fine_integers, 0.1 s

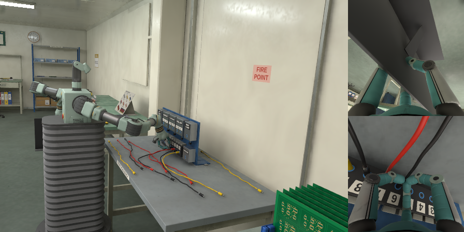R 619 -259 41, 43 0 -90, 3 100 1, 1, tips 0 -11 132, 7 5 131, -4 4 131. L -66 678 51, -1 25 -97, 3 -97 -25, 0, tips 0 7 146, 5 -6 146, -4 -6 145. Base. Camera -178 -2113 650, 40 90 -18, 91 -40 6
61860,-25887,4118,442,26983,53,109,0,-1142,13234,675,509,13141,-363,448,13102,-6616,67753,5104,-28845,-508,146,0,0,675,14647,465,-613,14630,-430,-629,14517,0,0,0

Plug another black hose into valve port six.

61971,-25894,4162,436,26915,61,0,0,-442,12635,-125,-91,12341,237,-152,12302,-6489,67694,5461,-28816,-504,184,5740,0,-3070,11405,-3538,2080,9710,3363,1969,9904,14,4,1
